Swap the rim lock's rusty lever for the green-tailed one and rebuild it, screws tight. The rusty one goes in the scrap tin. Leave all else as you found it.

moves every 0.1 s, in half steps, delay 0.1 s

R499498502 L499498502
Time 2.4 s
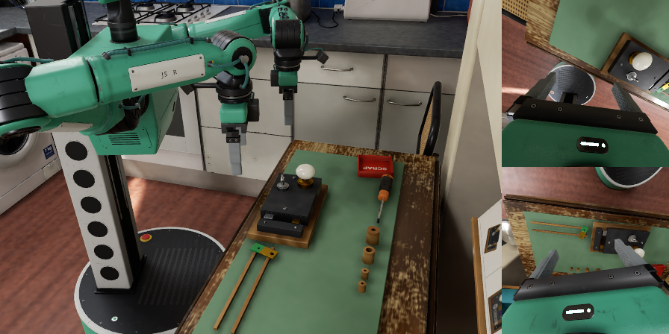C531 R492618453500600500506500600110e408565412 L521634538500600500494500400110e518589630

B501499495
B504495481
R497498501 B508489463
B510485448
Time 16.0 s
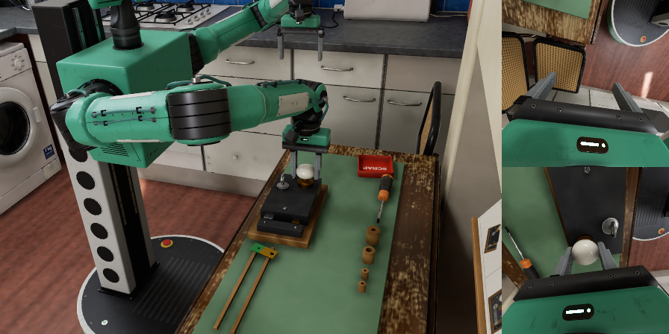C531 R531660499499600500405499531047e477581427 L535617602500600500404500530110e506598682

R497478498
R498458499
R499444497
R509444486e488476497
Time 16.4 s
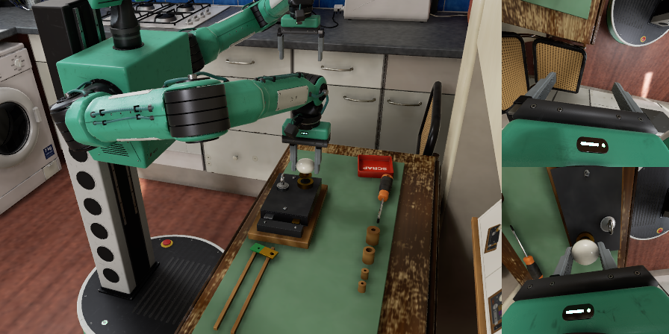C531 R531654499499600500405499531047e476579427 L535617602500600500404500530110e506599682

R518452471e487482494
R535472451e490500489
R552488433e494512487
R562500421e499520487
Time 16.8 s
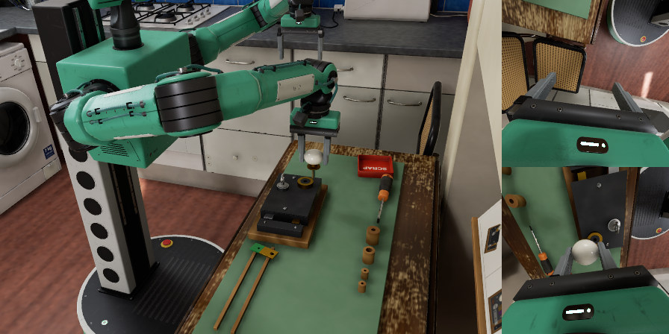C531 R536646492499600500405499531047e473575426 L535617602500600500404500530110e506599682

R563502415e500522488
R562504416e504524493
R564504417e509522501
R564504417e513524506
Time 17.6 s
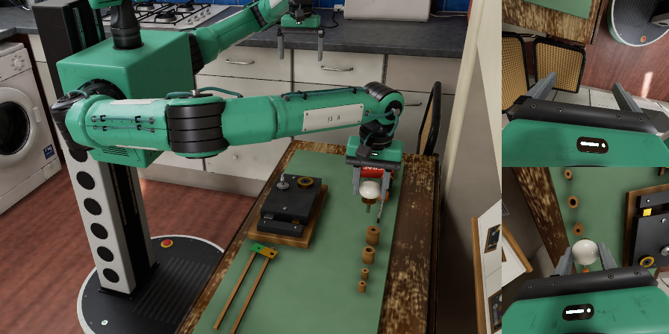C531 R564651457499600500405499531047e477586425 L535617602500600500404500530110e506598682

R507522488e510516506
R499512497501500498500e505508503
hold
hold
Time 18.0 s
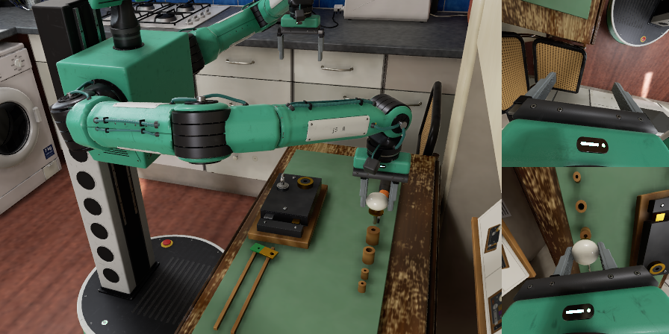C531 R565655455499600500405499531047e477588425 L535617602500600500404500530110e506599682

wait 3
R497496501
hold
hold
R497498501
hold
hold
R497500498
R495502497
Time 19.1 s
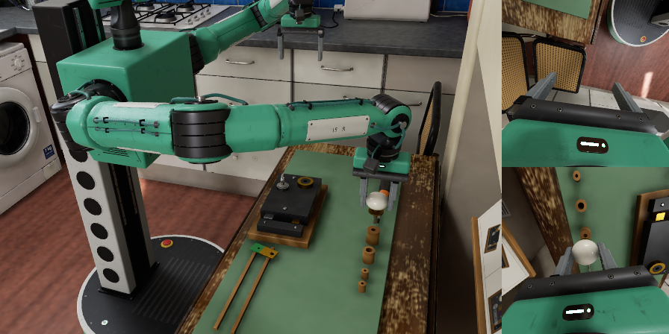C531 R565654455500600500405499531047e477588425 L535617602500600500404500530110e506599682

R495506497498500499500
R495508497
R497508498
R497508498
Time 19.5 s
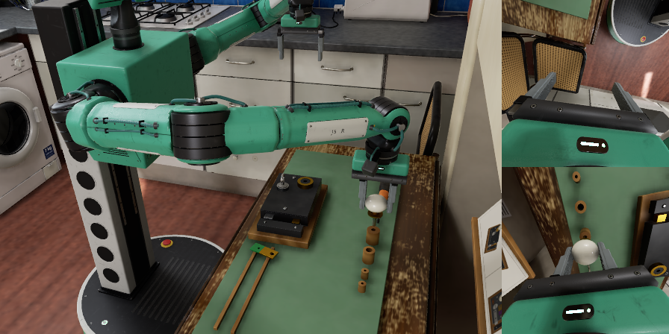C531 R564656455500600500405500531047e477588425 L535617602500600500404500530110e506599682

R498508499
R498508499
R497508501
R497508501
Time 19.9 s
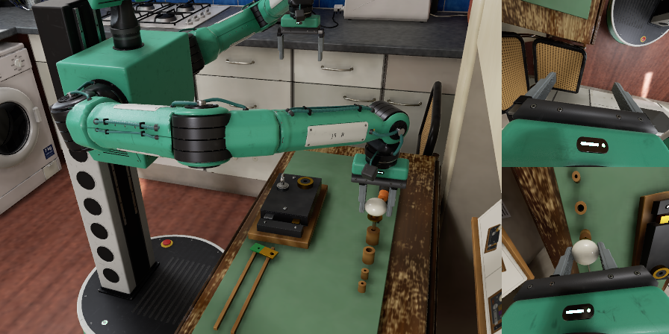C531 R564658455500600500405500531047e477590425 L535617602500600500404500530110e506599682

R498508499
R498508499
R497508498
R496508500
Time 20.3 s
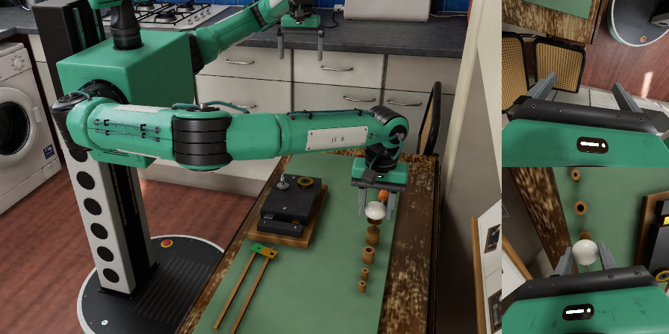C531 R565661455500600500405500531047e477591424 L535617602500600500404500530110e506599682

R498508499
R498508499
R498508499
R496508500
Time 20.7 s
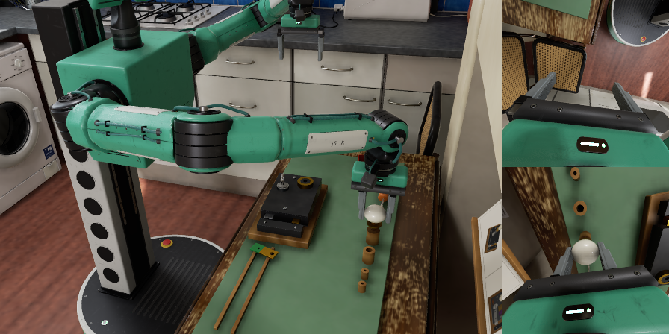C531 R565663455500600500405500531047e478592424 L535617602500600500404500530110e506599682

R496508500
R498508499
R498508499
R498508499
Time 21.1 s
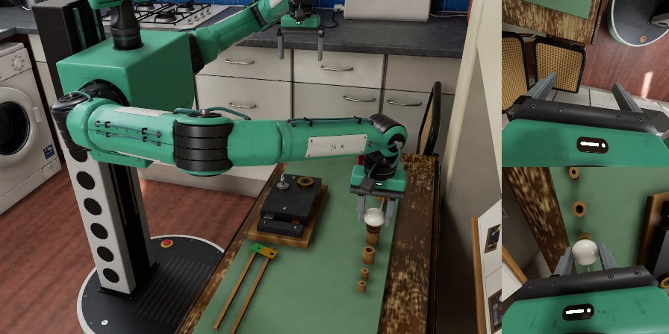C531 R564666455500600500405500531047e478594424 L535617602500600500404500530110e506599682

R498508499
R498506499
hold
R498498499
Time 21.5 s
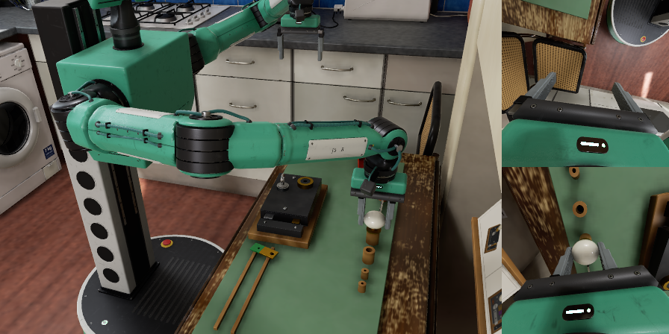C531 R565667455500600500405500531047e478594424 L535616602500600500404500530110e506599682

hold
hold
hold
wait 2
R496498500500502500516
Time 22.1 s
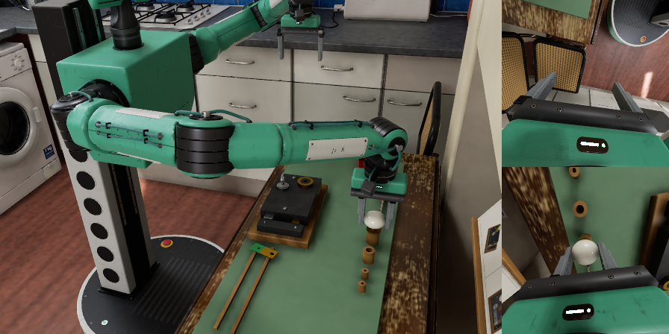C531 R565667455500600500405500531047e478595424 L535617602500600500404500530110e506599682

hold
hold
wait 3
R498490499
R498480499
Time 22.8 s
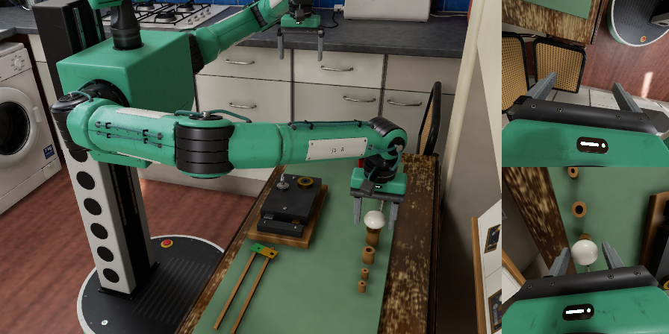C531 R564667455500600500405500532063e478594424 L535617602500600500404500530110e506599682

R498462499
R494448501
R486448510
R477458526
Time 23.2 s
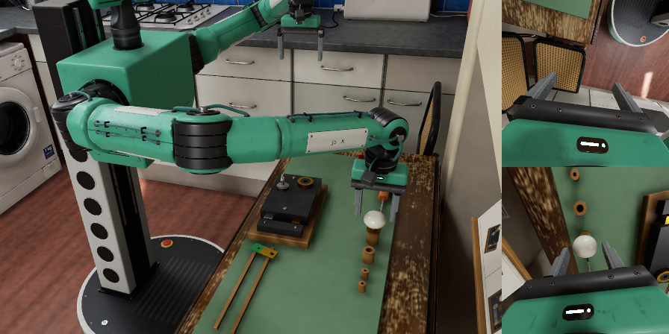C531 R564660455500600500405500532063e477591424 L535617602500600500404500530110e506599682

R461474544e489476495
R447490561e487476494
R438498572
R435502580500498500490
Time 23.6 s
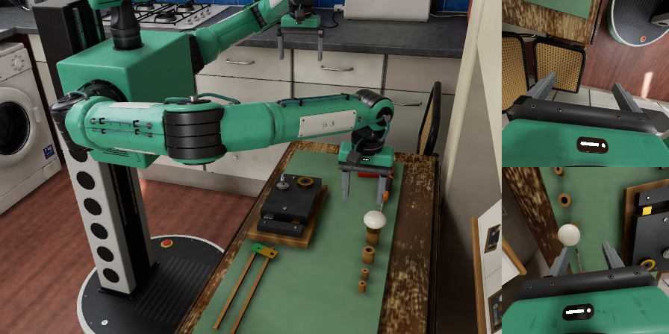C531 R555654466500600500405500532063e474585422 L535617602500600500404500530110e506599682

R435504580
R434504579503500499500e501488506
R434504579e504486509
R435504577e509488515
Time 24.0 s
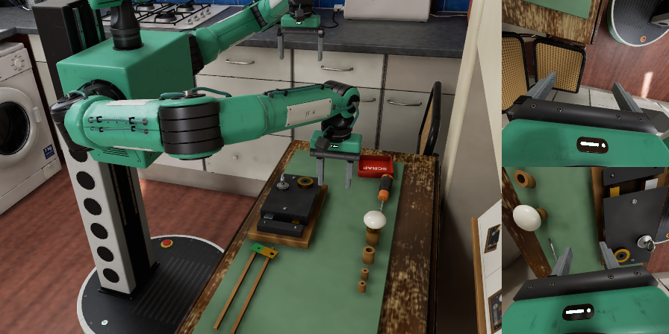C531 R544655481501600500405501531053e473583422 L535617602500600500404500530110e506599682

R442510570
R453514555
R469518535
R485516516
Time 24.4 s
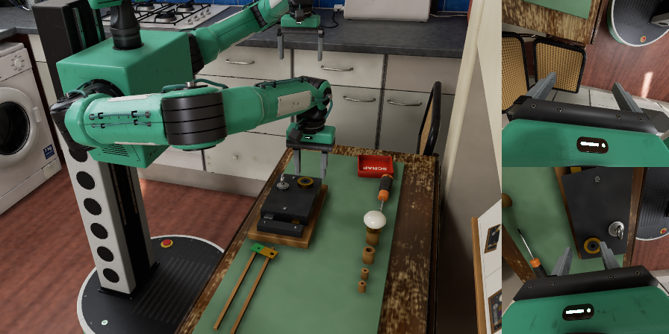C531 R531658497501600500405500532053e475582426 L535617602500600500404500530110e506599682

R494510506
hold
hold
hold
hold
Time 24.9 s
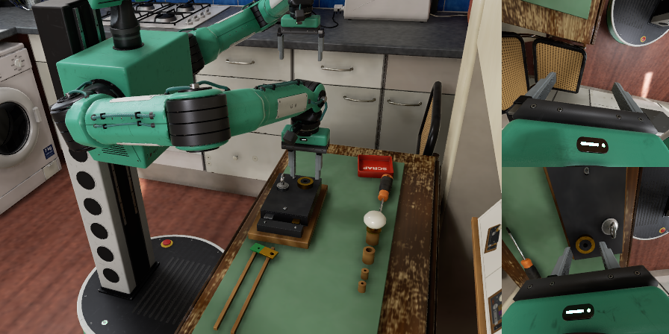C531 R530660499500600501405500532053e476583426 L535617602500600500404500530110e506599682

R498502499
R498506499499500502500
R498508499
R497508501
R498510499
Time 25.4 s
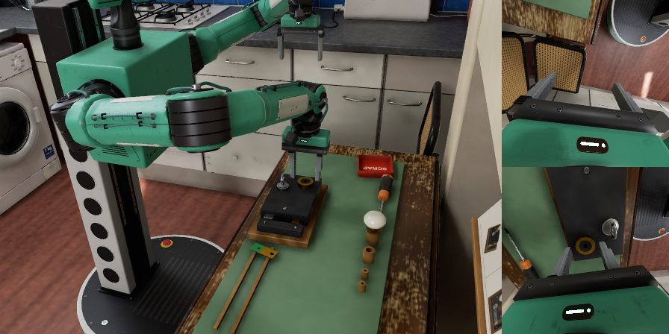C531 R530661499499600500405499531053e477583426 L535617602500600500404500530110e506599682

R498510499
R498508499
R497508498
R497508498
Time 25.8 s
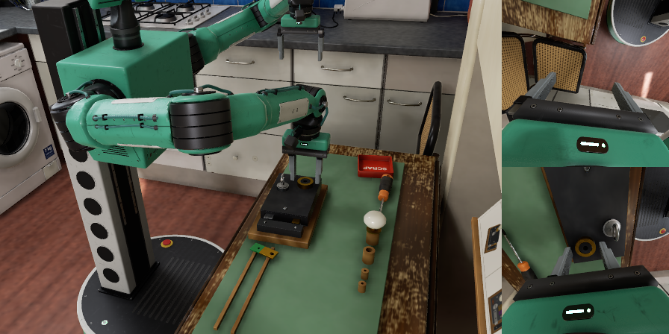C531 R530664499499600500405499531053e477585426 L535617602500600500404500530110e506599682

R498508499
R498508499
R498510499e504500505
R498510499
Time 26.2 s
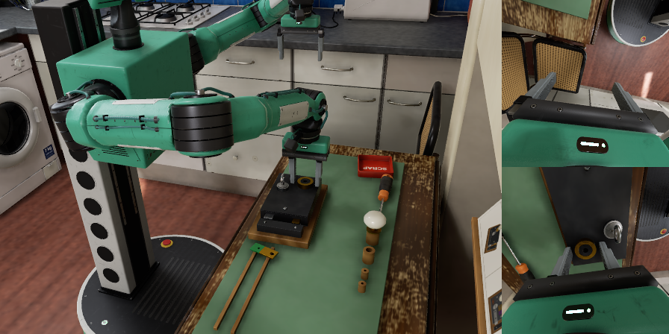C531 R530665499499600500405499532053e477586426 L535617602500600500404500530110e506599682

R497506501
R498498499
hold
hold
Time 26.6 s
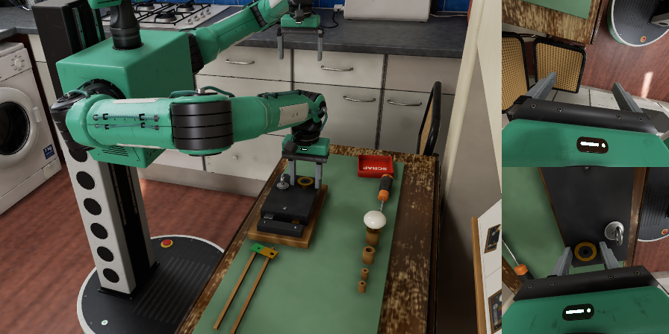C531 R530667499500600500405500532053e478585427 L535616602500600500404500530110e506599682

hold
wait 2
R497498501500500500460
R497498501500500500460
R497498501501500498460
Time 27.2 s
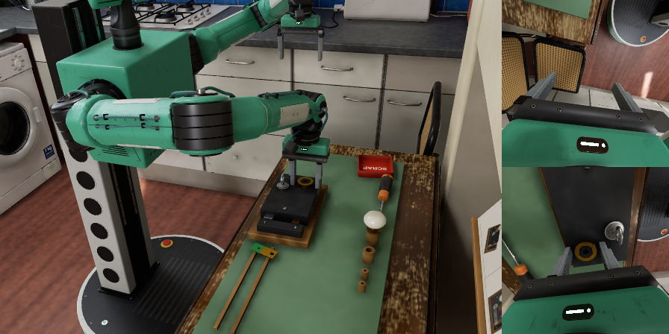C531 R530667499499600500405499532049e478585427 L535617602500600500404500530110e506599682

R498498499501500498490
R497498498500500500490
R497498498500500500490
hold
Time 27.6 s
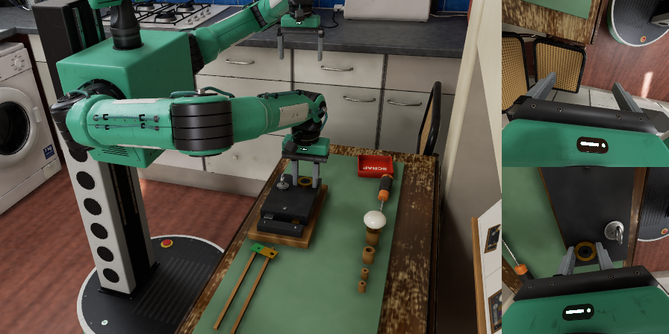C531 R530667499500600500405500531039e477585427 L535617602500600500404500530110e506599682

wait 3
R498490499
R497480501
R497466505
R495458516
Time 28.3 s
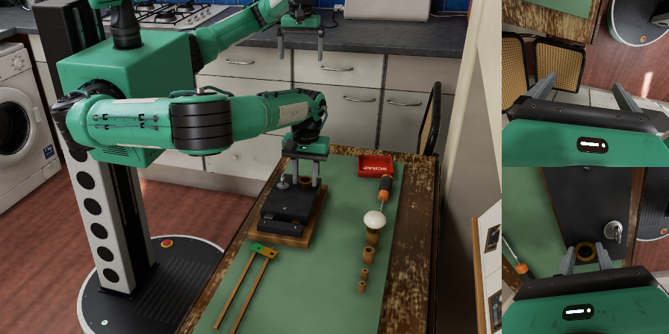C531 R530665499500600500405500531039e477585426 L535617602500600500404500530110e506599682

R492466540
R486484562e527486543
R484498585e536492556
R482508593e541500566
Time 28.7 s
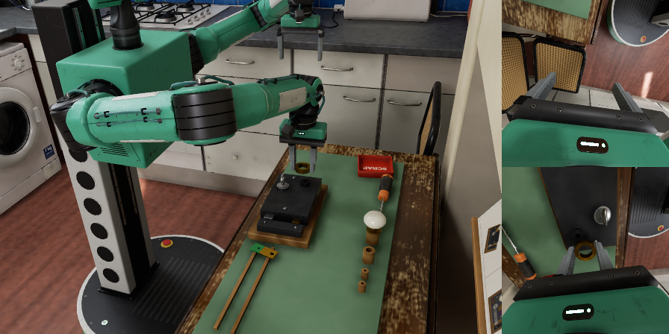C531 R529659507500600500405500531039e480581431 L535616602500600500404500530110e506598682

R484520582e538510560
R486530562e531516548
R492546535e523526531
R496556514
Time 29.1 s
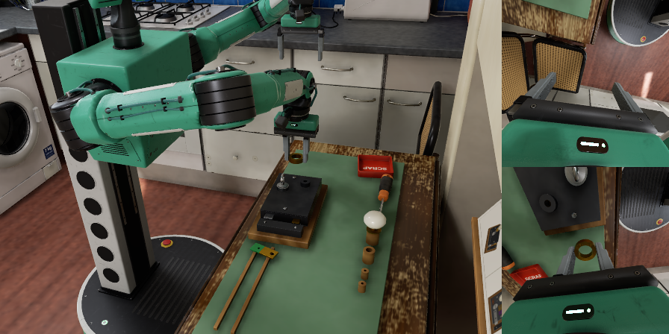C531 R526664525500600500405500532039e488583445 L535617602500600500404500530110e506598682

R498558503
R497554501
R497542498
R498524499
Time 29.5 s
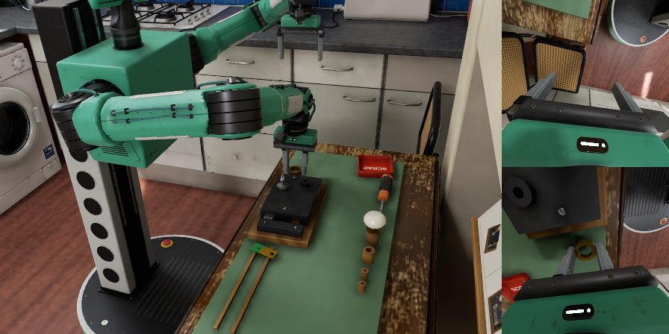C531 R526676526500600500405500532039e490590446 L535617602500600500404500530110e506599682

R498510499
R497502498500500500513
hold
R498498499
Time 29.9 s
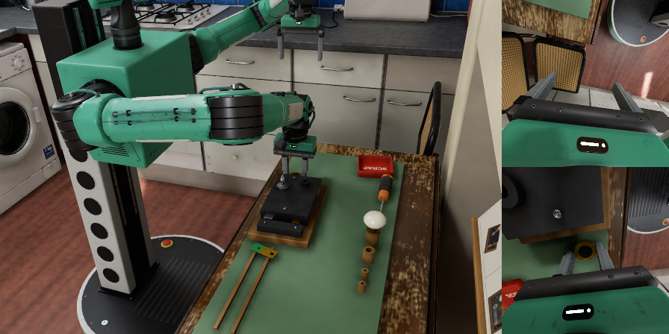C531 R526679526500600500405500532050e491591446 L535617602500600500404500530110e506599682

hold
hold
hold
R498484499
R498466499e496478500
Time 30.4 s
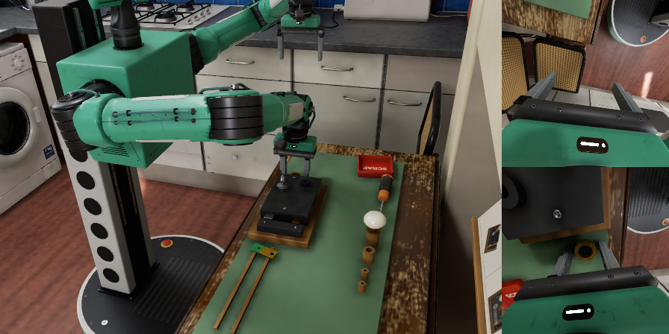C531 R526679526500600500405500532052e491591446 L535617602500600500404500530110e506599682

R498440499e490464496
R502422497e487460494
R521428485e488470493
R545446474
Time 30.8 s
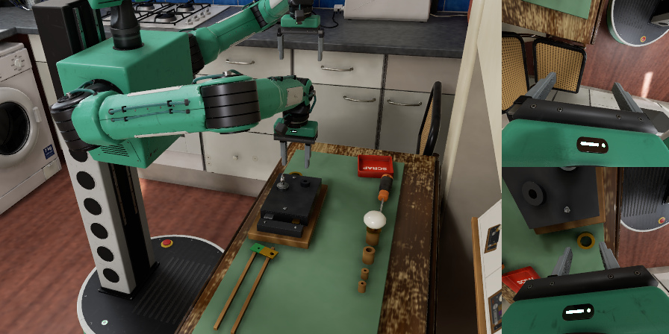C531 R527666526500600500405500531052e489584445 L535617602500600500404500530110e506599682

R568470463
R584490456500502500494
R592498452e509520508
R593498450501502498500e512518515
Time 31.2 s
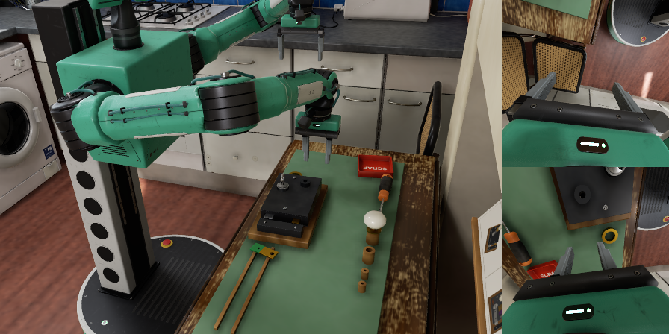C531 R543661517499600500405499532046e488585444 L535617602500600500404500530110e506599682

R593498450499502497500e514522519
R593500450e517528525
R593498450500502500500e523528538
R592500452500504500500e525532547
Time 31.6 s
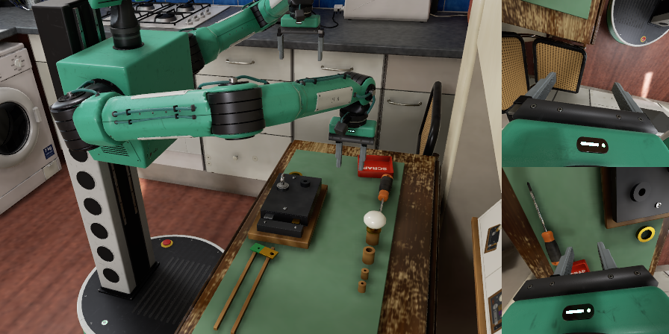C531 R563661507500600500406499533046e491589448 L535617602500600500404500530110e506598682

R582506457e524534548
R567514465e521534549
R544516476
R522516488
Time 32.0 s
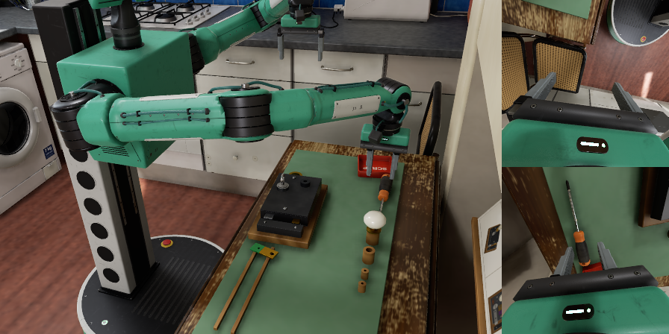C531 R580663498499600501406499535046e496596458 L535617602500600500404500530110e506599682

R505508496
hold
hold
hold
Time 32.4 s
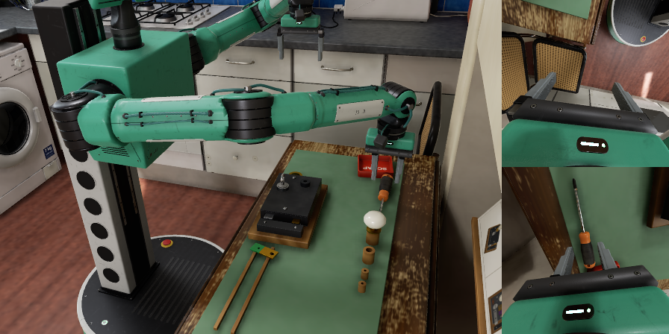C531 R581664497500600500406500535046e496597459 L535616602500600500404500530110e506599682

R498506499
R498516499
R498532499
R498542499
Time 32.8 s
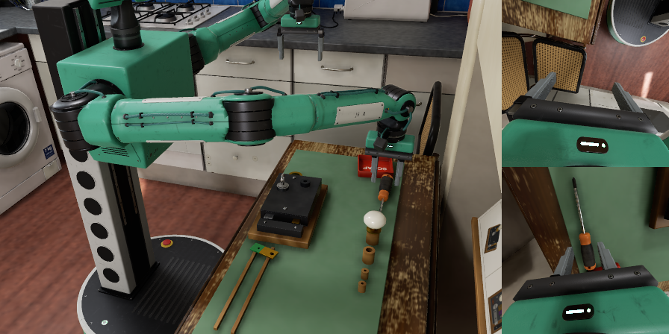C531 R581667497500600500406500535046e497598459 L535617602500600500404500530110e506599682

R498546499501502498500
R498542499
R498530499
R497518501
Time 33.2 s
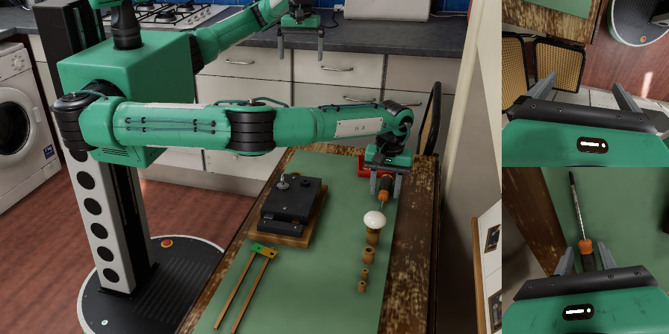C531 R581676497500600500406500535046e497604459 L535617602500600500404500530110e506599682

R498506499
R497500498
hold
hold
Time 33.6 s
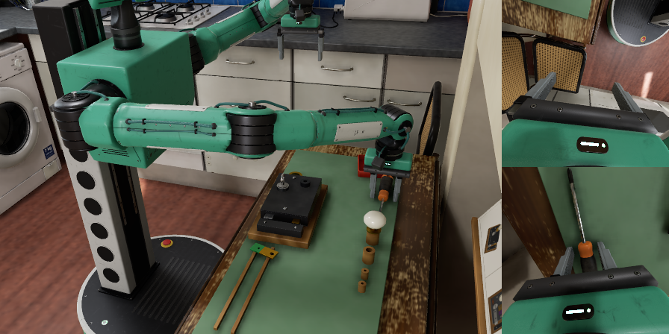C531 R581678497500600500406500535046e497606459 L535617602500600500404500530110e506599682

R498498499500500500460
R498498499500500500460
R497498501500500500460
R497498498500500500474
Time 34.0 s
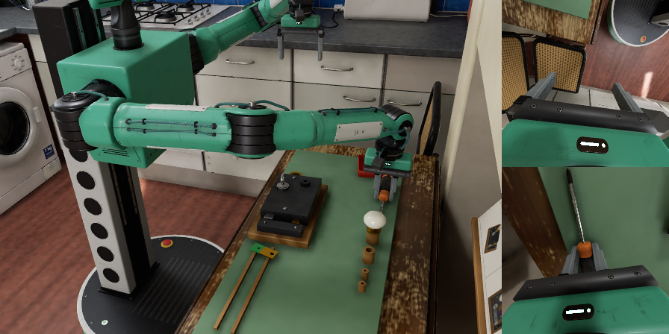C531 R581678497500600500406500535026e497606460 L535617602500600500404500530110e506599682

hold
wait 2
R497484501
R496466500e500478504 L496496495
R496436500 L495494478496500502500
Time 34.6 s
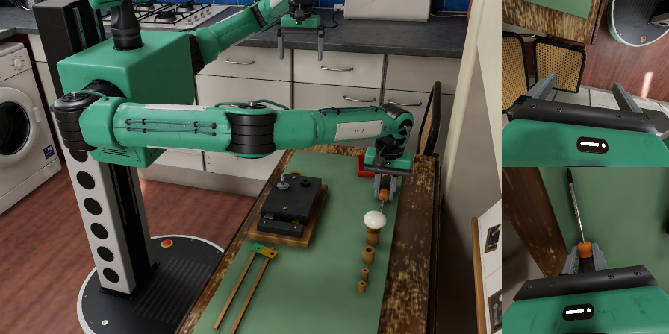C531 R581675497500600500406500535025e497604459 L535616602500600500404500530110e506598682

R491414499501500498500 L495492456491500504500
R473412497509500496500 L494490427485502505500
R453422496518500495500e465458424 L492486405481502504460
R429434496527498491500e450466395 L490484389477502507460
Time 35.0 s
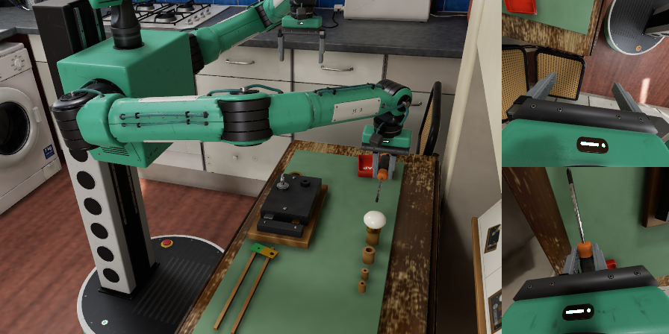C531 R576658497503600506407500536025e493594449 L534615588497599490405500530108e513597675

R414442498534498488500e436476381 L489484387476502508460
R405446497536500487500 L489484387476502508468
R404446498536500487500 L491482388477502507500e546488439
R404446498536500487500 L491482388477502507500
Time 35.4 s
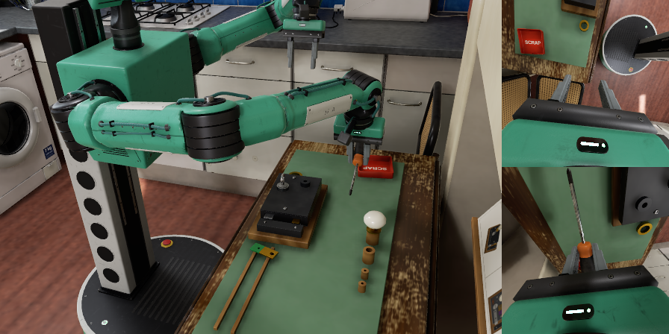C531 R558647497512595530406501535025e477590424 L533612564490596474405499532054e523594663

R402446497536498487500 L491482388474502507500
R402448497535498489500e411522416 L491484388474502507500
R404448498537498490500e409524423 L491482388474500507500
R407448498536498487500e410528433 L490482389476500508500
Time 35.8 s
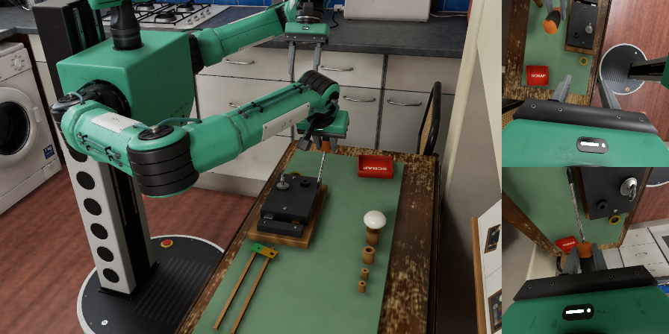C531 R541637497520584550406501535025e462592409 L531609543485590459406499533054e530594653

R412452497534500488500 L491482390477502507500
R436464497526500493500 L491482395477502507500e528506433
R458476499517498496500 L493484403477502507500e523506437
R480488502508498498500 L496488429482500505500
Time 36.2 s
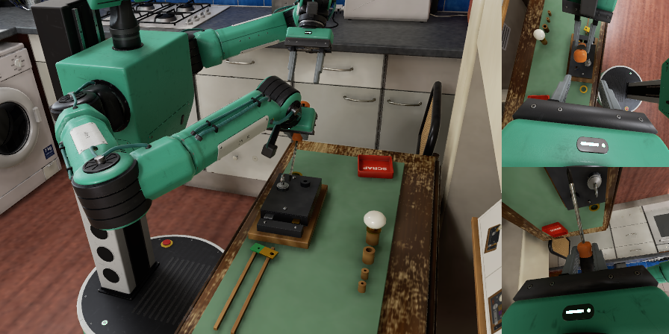C531 R524628496525569567406500535025e443598396 L529605517479580444406499534054e538595635

L497492456489500502500
L497494482
hold
hold
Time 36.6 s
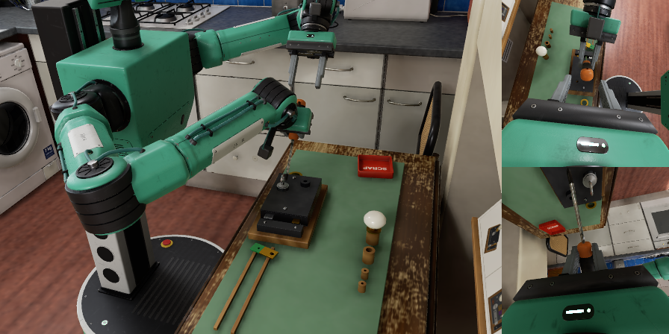C531 R524628496525569568406500535025e442599396 L529604511478577440406500534054e539596630

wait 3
L499500502
R498498503 L500500504
hold
R499498502
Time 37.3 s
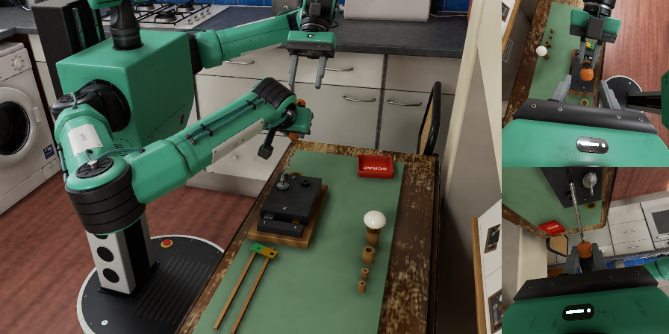C531 R524628496525569568406500535025e442599396 L529604511478577440406500534054e539596631

hold
hold
L496504500
L493510496
L490518486
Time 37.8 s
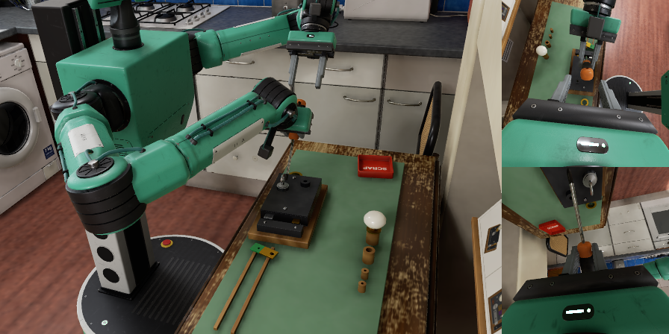C531 R524628496525569568406500535025e442599396 L529605511478577440406500534054e539596631

L487526480
L484534476
L484538473498500499500
L485538472
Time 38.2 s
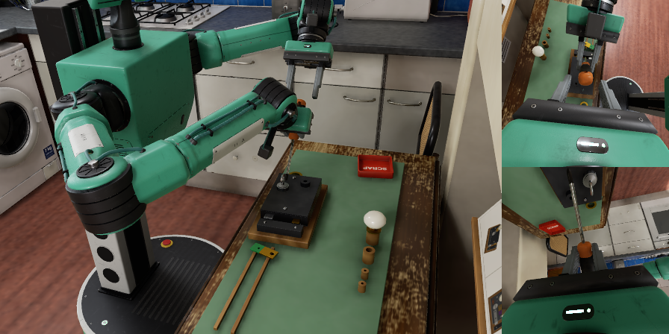C531 R524628496525569568406500535025e442599396 L527610507478577440406500534054e540598628

L486538470
L488536471e506512475
L488534474e505510477
L493524481
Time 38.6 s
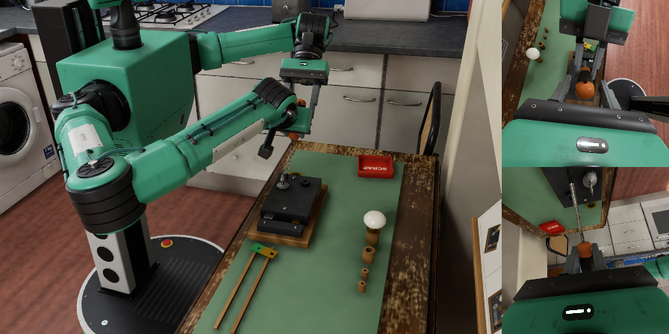C531 R524628496525569568406500535025e442599396 L524619501478577440406500535054e542602623

L495514490
hold
L497500501
hold
